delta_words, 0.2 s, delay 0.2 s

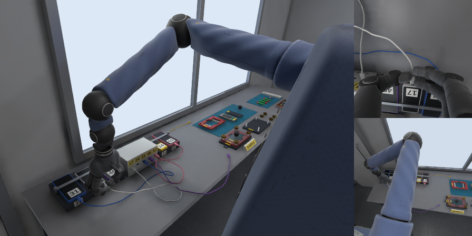R -243 623 657, -8 99 13, -65 5 -76, 1, tips 0 -14 159, 15 8 159, -15 13 161. Base. Camera 707, 2 44 90, 100 -4 0

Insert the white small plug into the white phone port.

R left 22 down 32 away 11 ccw 1 tipleft 1 close 1t500506497i500498499m500494497 B500500500
